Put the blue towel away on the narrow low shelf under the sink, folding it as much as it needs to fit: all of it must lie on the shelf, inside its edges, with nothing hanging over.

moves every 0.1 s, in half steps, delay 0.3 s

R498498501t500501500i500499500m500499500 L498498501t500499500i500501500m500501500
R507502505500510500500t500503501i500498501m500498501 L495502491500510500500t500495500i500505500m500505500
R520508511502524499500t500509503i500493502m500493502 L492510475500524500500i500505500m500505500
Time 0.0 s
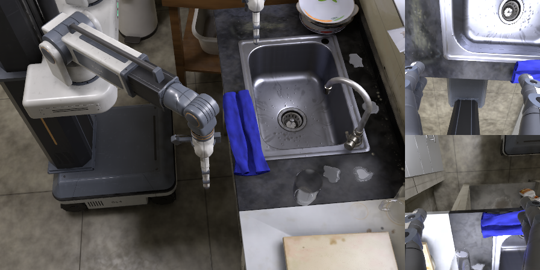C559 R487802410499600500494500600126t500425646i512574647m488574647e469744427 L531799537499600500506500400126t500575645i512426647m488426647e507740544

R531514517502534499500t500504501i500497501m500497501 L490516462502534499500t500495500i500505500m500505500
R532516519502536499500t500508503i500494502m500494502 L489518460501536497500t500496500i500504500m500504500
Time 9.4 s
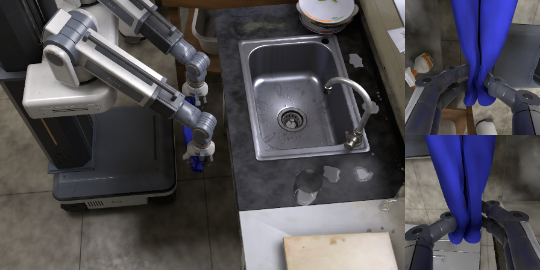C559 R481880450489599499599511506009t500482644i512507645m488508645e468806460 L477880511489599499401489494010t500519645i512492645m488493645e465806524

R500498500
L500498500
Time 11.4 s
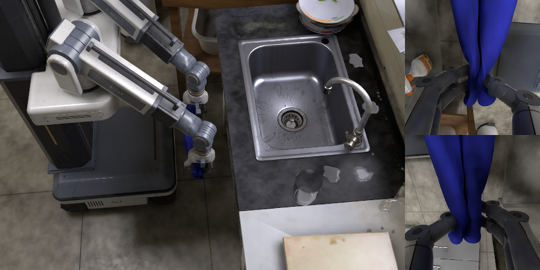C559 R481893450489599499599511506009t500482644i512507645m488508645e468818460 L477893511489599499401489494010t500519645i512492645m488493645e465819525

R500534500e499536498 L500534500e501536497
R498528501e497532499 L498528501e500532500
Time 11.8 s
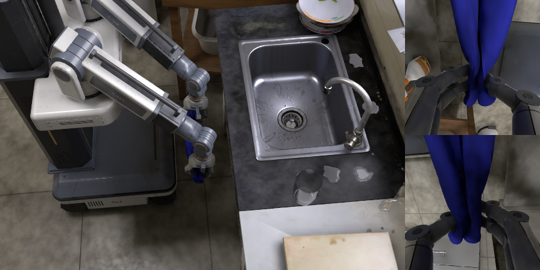C559 R481902450489599499599511506009t500482644i512507645m488508645e468827460 L477901511489599499401489494010t500519645i512492645m488493645e465827525

R500536500e500538500 L500536500e501538497
R498530501e499534498 L500530500e499532498
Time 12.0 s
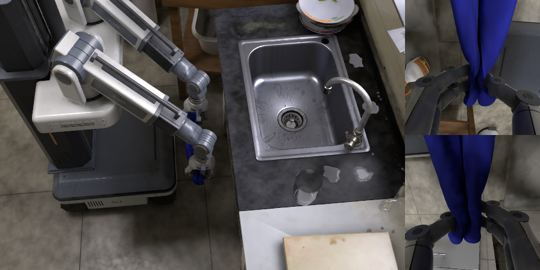C559 R481905450489599499599511506009t500482644i512507645m488508645e468831460 L477905511489599499401489494010t500519645i512492645m488493645e465831525

R498534501e498538501 L499534503e500536500
R500542500e500544500 L499540503e497544499
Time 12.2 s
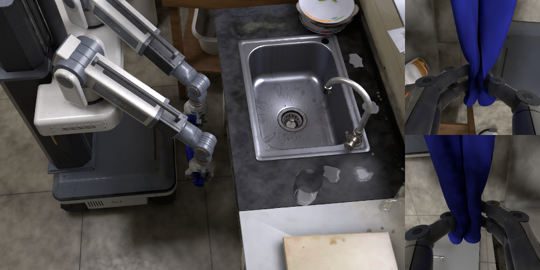C559 R481910450489599499599511506009t500482644i512507645m488508645e468835460 L477910511489599499401489494010t500519645i512492645m488493645e465835525

R500540500e500542500 L498540501e500542500
R498534501e500536500 L500536500e499538498
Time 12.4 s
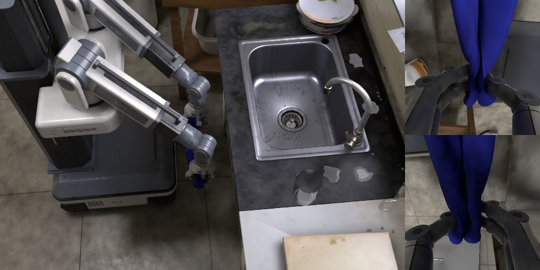C559 R481913450489599499599511506009t500482644i512507645m488508645e468839460 L477913511489599499401489494010t500519645i512492645m488493645e465839525

R498530501e500532500 L500532500e501534497
R500532500e500536500 L500534500e499536498
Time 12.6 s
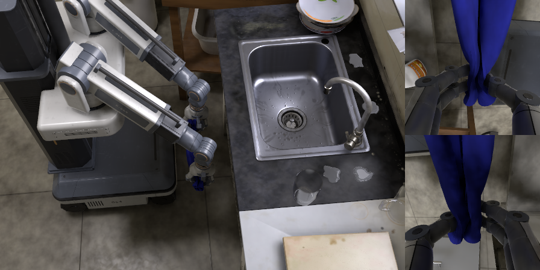C559 R481918450489599499599511506009t500482644i512507645m488508645e468843460 L477918511489599499401489494010t500519645i512492645m488493645e465843525

R500532500e500536500 L498532501e497534499
R500532500e500534500 L498530501e500534500
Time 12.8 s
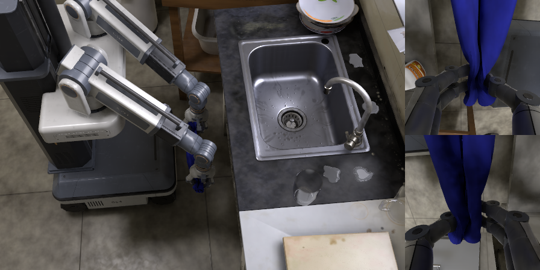C559 R481922450489599499599511506009t500482644i512507645m488508645e468847460 L477922511489599499401489494010t500519645i512492645m488493645e465847525

R498534501e498538501 L500534500e500538500
R500540500e500542500 L500540500e499544498
